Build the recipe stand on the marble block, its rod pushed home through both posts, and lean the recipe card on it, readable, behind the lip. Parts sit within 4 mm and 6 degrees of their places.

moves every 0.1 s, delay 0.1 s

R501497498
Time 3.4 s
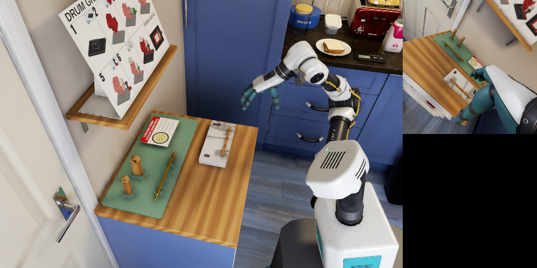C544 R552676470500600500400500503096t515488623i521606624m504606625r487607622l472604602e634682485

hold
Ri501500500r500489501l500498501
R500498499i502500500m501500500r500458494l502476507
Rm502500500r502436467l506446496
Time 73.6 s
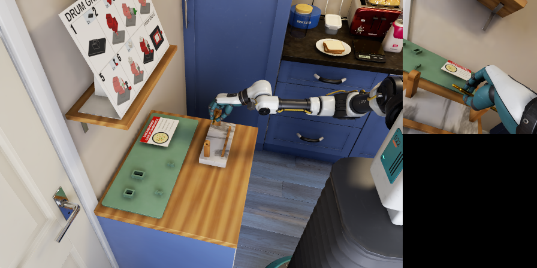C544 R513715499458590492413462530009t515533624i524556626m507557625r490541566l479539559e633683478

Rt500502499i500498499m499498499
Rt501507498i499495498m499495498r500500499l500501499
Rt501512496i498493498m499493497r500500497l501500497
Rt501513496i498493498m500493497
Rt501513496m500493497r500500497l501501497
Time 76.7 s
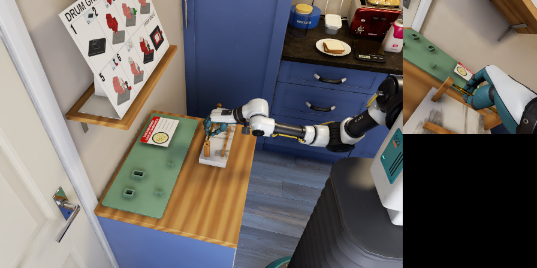C544 R508718480462592510411461522005t515534624i523554625m507555625r490543556l478542551e625700454

R499498494
R499498494
R498498494
R498498494
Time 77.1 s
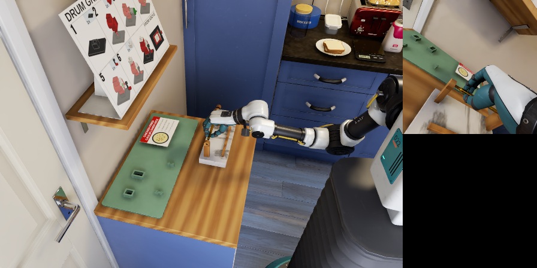C544 R508718477462592510411461522005t515534624i523554625m507555625r490543556l478542551e624701452

R499499494
R499499494
R499498493
R499498494
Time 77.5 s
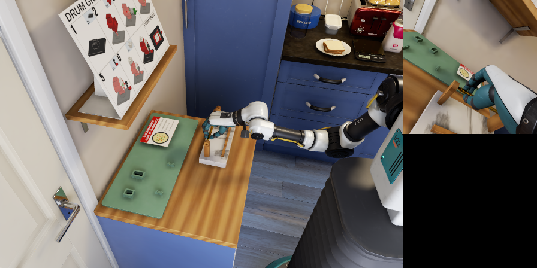C544 R507718475462592510411461522005t515534624i523555625m507555625r490543556l478542551e623702449

R499498495
R499499495
hold
R501498500
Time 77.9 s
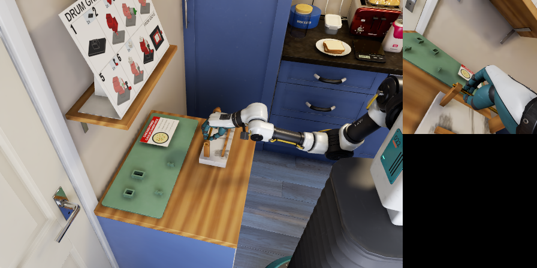C544 R506718473462592510411461522005t515534624i523555625m507555625r490543556l478542551e622703447

R502498502
R501498502
hold
hold
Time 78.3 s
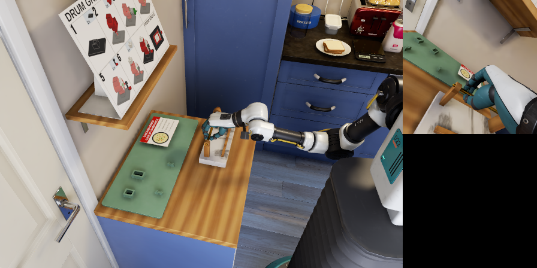C544 R507718474462592510411461522005t515534624i523554625m507555625r490543556l478542551e623702448

hold
Rt500507498i500497499m499497499
Rt499500500i500499500m500499500
Rt500498500i500502500m500502500
Rt500496500i500504500m501504500
Rt500490500i501513500m500513500r500499502l500499501
